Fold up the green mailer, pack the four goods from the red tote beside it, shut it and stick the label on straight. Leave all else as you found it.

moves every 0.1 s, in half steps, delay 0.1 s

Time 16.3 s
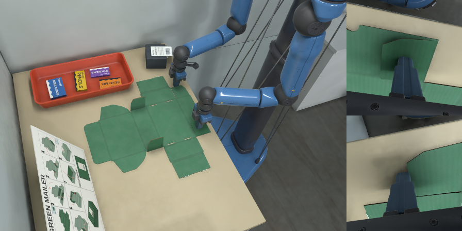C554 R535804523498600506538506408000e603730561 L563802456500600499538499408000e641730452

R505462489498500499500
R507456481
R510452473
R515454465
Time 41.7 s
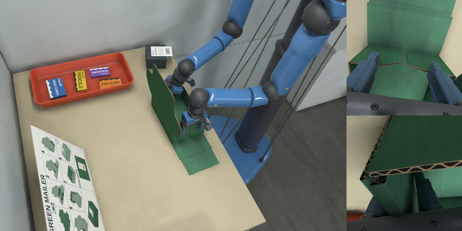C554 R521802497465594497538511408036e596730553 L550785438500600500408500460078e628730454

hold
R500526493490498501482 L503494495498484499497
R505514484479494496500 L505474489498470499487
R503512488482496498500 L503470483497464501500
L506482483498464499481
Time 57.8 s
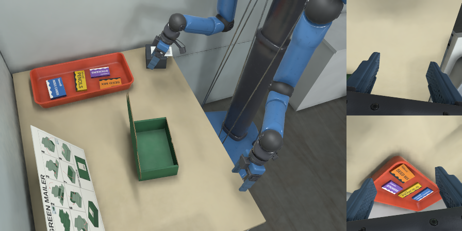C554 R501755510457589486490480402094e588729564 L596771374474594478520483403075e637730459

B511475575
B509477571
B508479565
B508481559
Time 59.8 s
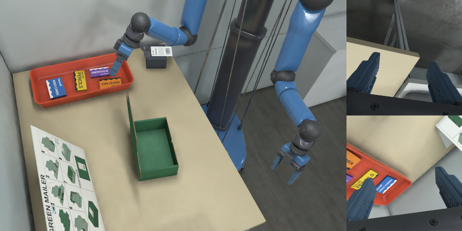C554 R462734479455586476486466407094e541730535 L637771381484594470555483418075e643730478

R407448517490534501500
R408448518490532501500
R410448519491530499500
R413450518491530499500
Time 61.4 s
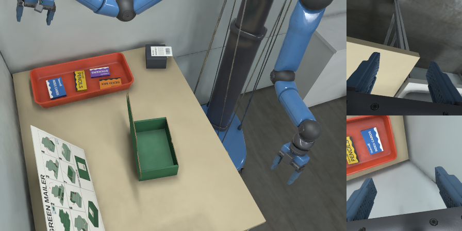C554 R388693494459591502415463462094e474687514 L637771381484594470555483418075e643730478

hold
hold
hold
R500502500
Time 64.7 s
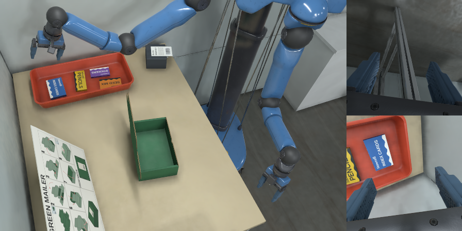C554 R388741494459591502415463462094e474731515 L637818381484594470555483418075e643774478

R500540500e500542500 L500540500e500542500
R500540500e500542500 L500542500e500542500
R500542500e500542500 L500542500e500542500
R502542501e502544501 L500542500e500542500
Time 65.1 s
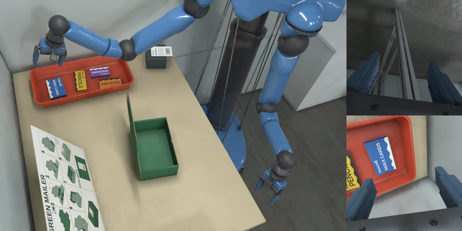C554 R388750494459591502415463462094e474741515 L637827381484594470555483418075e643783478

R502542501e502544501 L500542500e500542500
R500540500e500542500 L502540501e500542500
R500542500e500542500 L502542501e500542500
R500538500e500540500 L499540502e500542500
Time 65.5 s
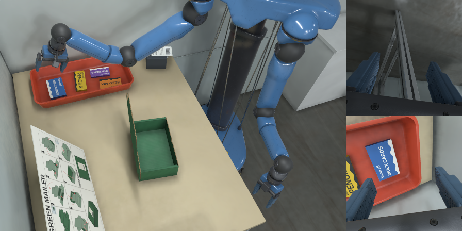C554 R388759494459591502415463462094e474750515 L637837381484594470555483418075e643793478

R500540500e500542500 L499542502e500542500
R500542500e500542500 L500542500e500542500
R500542500e500542500 L500540500e500542500
R500540500e500542500 L500540500e500542500
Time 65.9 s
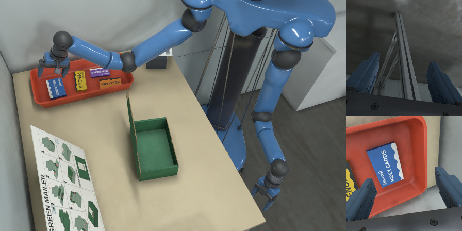C554 R388768494459591502415463462094e474759515 L637846381484594470555483418075e643802478

R500538500e500542500 L500538500e500542500
R502534501e497538501 L500534500e501542498
R502526501e497532501 L500526500e499538497
R499518502e497522501 L500518500e501526498
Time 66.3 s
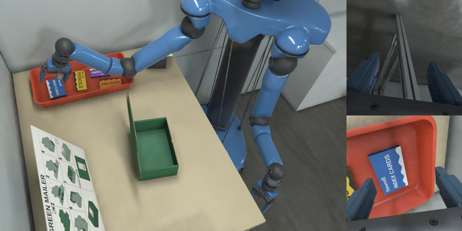C554 R388777494459591502415463462094e474768514 L637854381484594470555483418075e643811478

R499510502e500512500 L500512500e500512500
hold
L502502501
hold
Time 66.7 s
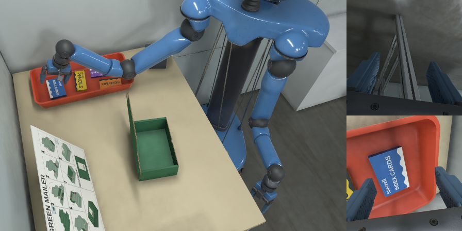C554 R388778494459591502415463462094e474771514 L637856381484594470555483418075e643815478

hold
R499504502501500498500 L500500500
R496520514506500487500
R489538529510502473500
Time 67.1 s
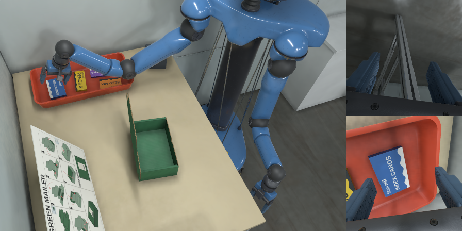C554 R388779494461592503415464461094e474771514 L637856381484594470555483418075e643815478

R485546535513502468500
R486546534513500468500
R489544529513500473500
R491542522509500478500
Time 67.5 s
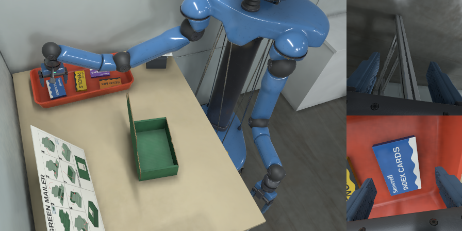C554 R385789502483598512409489460094e467761516 L637856381484594470555483418075e643815478

R495542516506500487500
R498542511503500492500
R500542504
R499538502
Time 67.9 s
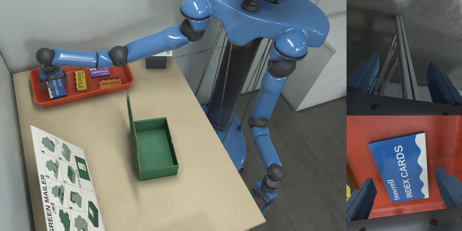C554 R384799505493599516408500460094e464753517 L637856381484594470555483418075e643815478

R500526500
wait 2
R500500500500500500460
R500500500500500500460
R500500500500500500460
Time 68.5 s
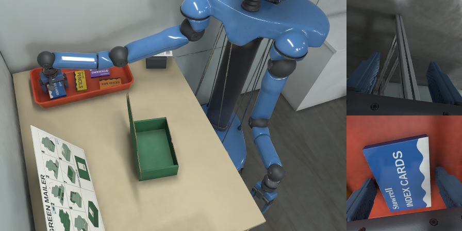C554 R384803505493599516408500460094e464754517 L637856381484594470555483418075e643815478

hold
hold
R502500501500502500460
R502500501500500500490
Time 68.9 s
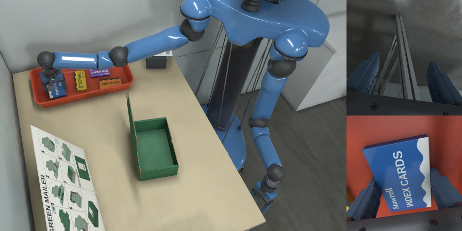C554 R384803505493599515408500460075e464754517 L637856381484594470555483418075e643815478

R500500500500500500490
R500500500500500500490
hold
hold
hold
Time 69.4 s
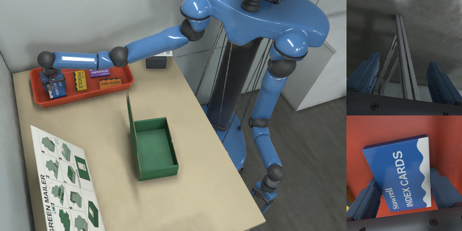C554 R384803505493599515408500460075e464754517 L637856381484594470555483418075e643815478

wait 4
R500498500
hold
hold
R502494501 L500498500
R502488501e500492500 L500490500e500492500
R500480500e500480500 L500480500e500480500
R500470500e500470500 L500472500e500470500
R500462500e500464500 L500464500e500464500
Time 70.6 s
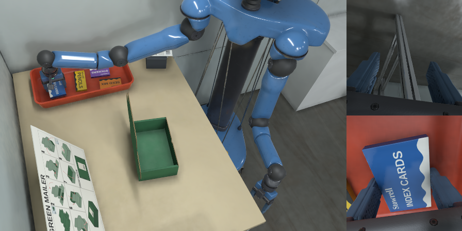C554 R384801505493599515408500460075e464752517 L637854381484594470555483418075e643813477

R500454500e500460500 L502456501e500460500
R500446500e498456499 L502448501e501460498
R502452501e500458500 L500452500e501460498
R502456501e500458500 L500456500e500458500
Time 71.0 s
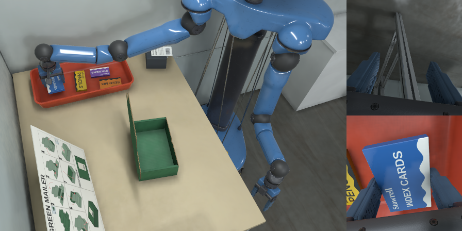C554 R384789505493599515408500460075e464741517 L637843381484594470555483418075e643802477

R500458500e500458500 L500460500e500458500
R500456500e500458500 L500460500e500460500
R500460500e500460500 L500462500e500460500
R500460500e500460500 L500460500e500460500
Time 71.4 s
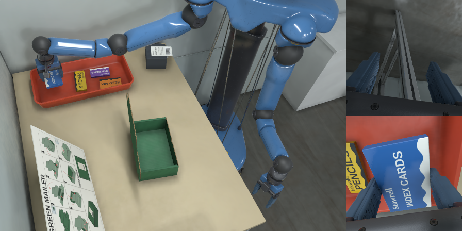C554 R384781505493599515408500460075e464734517 L637835381484594470555483418075e643795477

R500460500e500460500 L502460501e500460500
R500460500e500460500 L502462501e500460500
R502458501e500460500 L500460500e500460500
R502458501e500460500 L500460500e500460500
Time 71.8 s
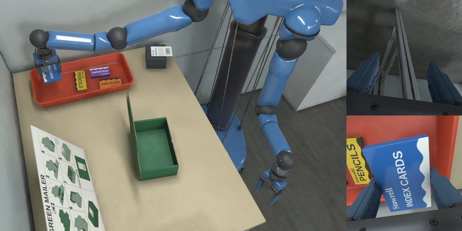C554 R384773505493599515408500460075e464725517 L637826381484594470555483418075e643787477

R500458500e500460500 L500458500e500460500
R500462500e500460500 L500462500e500460500
R500460500e500460500 L500460500e500460500
R500460500e500460500 L500460500e500460500
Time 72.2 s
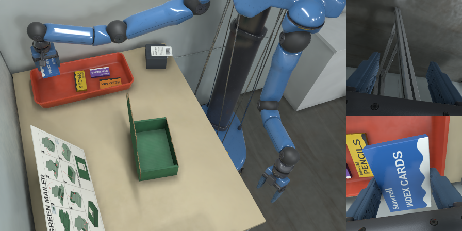C554 R384764505493599515408500460075e464716517 L637817381484594470555483418075e643778477

R500458500e500460500 L502460501e500460500
R502458501e500460500 L502460501e500460500
R502458501e500460500 L500460500e500460500
R500458500e500460500 L500460500e500460500
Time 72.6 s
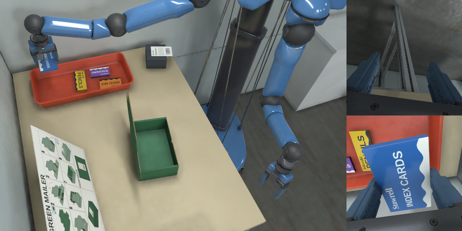C554 R384755505493599515408500460075e464708517 L637808381484594470555483418075e643769477

R500460500e500460500 L500460500e500460500
R500462500e500460500 L500462500e500460500
R502466501e501462498 L500466500e499460502
R502472501e501466498 L502474501e501464503
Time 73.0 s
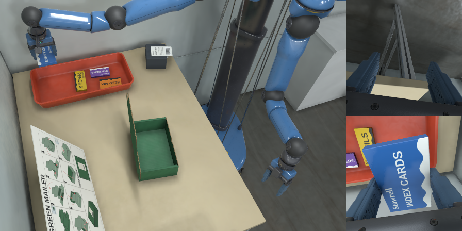C554 R384747505493599515408500460075e464699517 L637800381484594470555483418075e643760477

R500482500e501480498 L502484501e501478503
Le500492500
hold
hold
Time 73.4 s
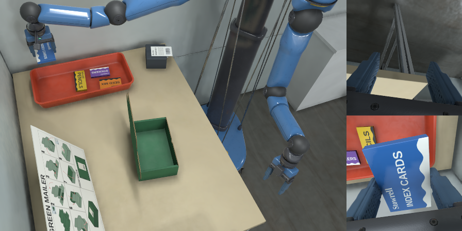C554 R384743505493599515408500460075e464694517 L637796381484594470555483418075e643755478

hold
R504500500 L500498500
R523510498500498504500
R541524495497494508500
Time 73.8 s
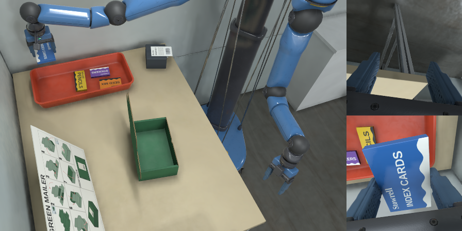C554 R384743505493599515408500460075e465695517 L637796381484594470555483418075e643755478

R551532494497492508500
R562536492499492509500
R576544489497490512500
R588550487496486514500
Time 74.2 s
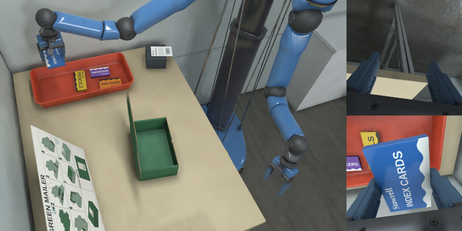C554 R395749503485598513411493455075e476716518 L637796381484594470555483418075e643755478

R594550486495484511500
R596546483496482510500
R596544480498480506500
R595540477500476504500
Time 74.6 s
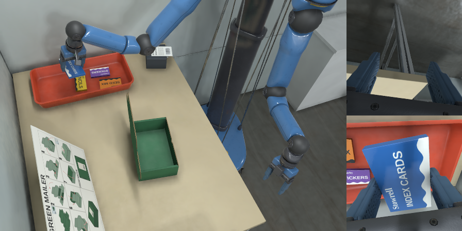C554 R415760499475596508418483446075e497738521 L637796381484594470555483418075e643755478

R595536477499474502500
R597532474500474500500
R599530470501472498500
R599528470502468497500
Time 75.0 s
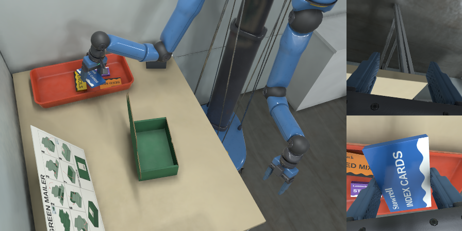C554 R436768494471596502430480431075e516749525 L637796381484594470555483418075e643755478

R600528469502468494500
R600528469502468494500
R602526470502468497500
R602526470502468497500
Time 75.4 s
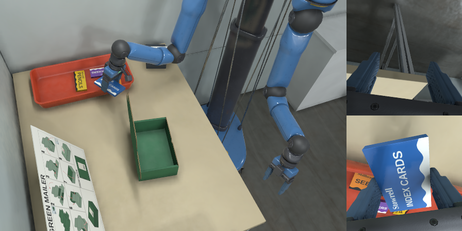C554 R457774487474596497448483416075e532754529 L637796381484594470555483418075e643755478

R602528470503468495500
R602528470502468494500
R600526469500468496500
R595524463500468496500
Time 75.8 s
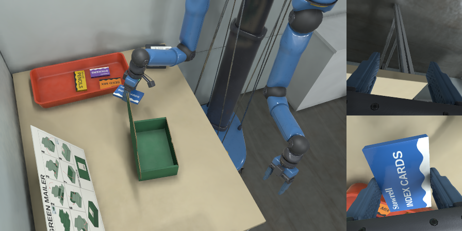C554 R480780480477597493469486406075e544756537 L637796381484594470555483418075e643755478

R585520455500470496500
R575516448502474497500
R565510439502476497500
R553504427499478497500
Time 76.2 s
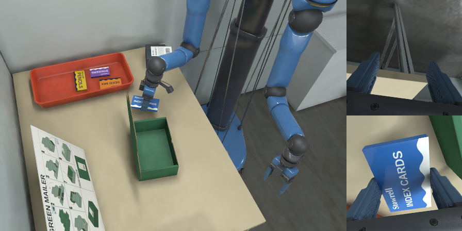C554 R499785471481598490490488401075e548756541 L637796381484594470555483418075e643755478

R542500418499480497500
R531494410498484499500
R520488401498486499500
R512484394498486499500
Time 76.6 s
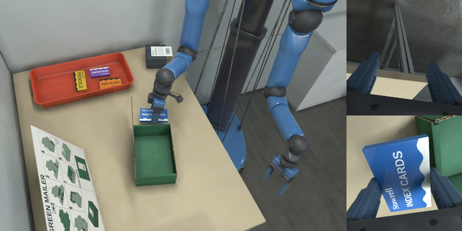C554 R508785454484598488505488401075e544755531 L637796381484594470555483418075e643755478

R509484392498488499500
R506482393497490501500
R506482393497488501500
R508480394497488501500
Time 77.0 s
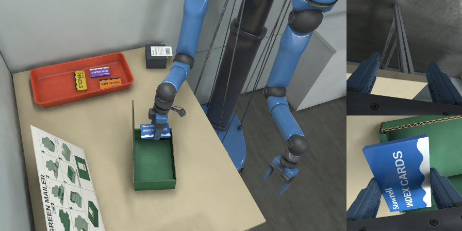C554 R510782431485598486514488402075e539751512 L637796381484594470555483418075e643755478

R508480394497488501500
R505484418497492501500
R502492459
hold
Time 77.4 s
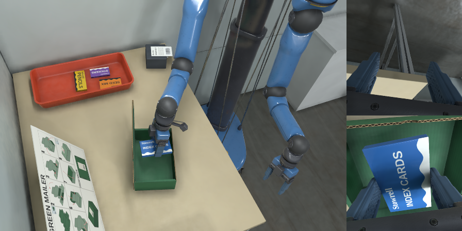C554 R511778409486598484522487403075e537742494 L637796381484594470555483418075e643755478

hold
hold
hold
R500498467500510500500
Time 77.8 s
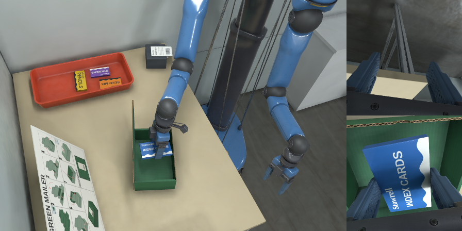C554 R511778408486597483522486403075e537742493 L637796381484594470555483418075e643755478

R498502435502520501500
R498516435504520500500
R500536455507516500500
R499558478511508502500
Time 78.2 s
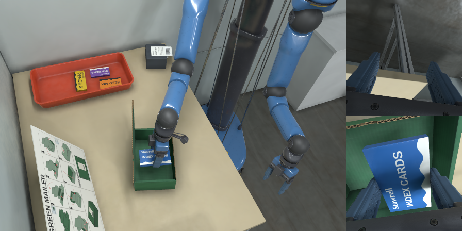C554 R511780398484598486511488401075e536735483 L637796381484594470555483418075e643755478

R497572493515502502500
R497572501513500501500
R500562500509500501500
R500550500504500500500
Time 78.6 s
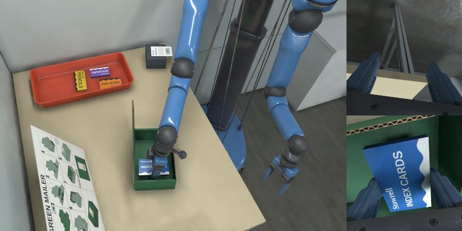C554 R510794395483598497508498400075e535727475 L637796381484594470555483418075e643755478

R500536500502500501514
R501518503500500500500
R502504501
hold
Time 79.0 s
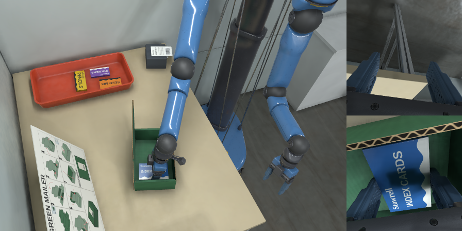C554 R510802395483598499508501400075e535722471 L637796381484594470555483418075e643755478

hold
hold
hold
hold
R500466500496500500500
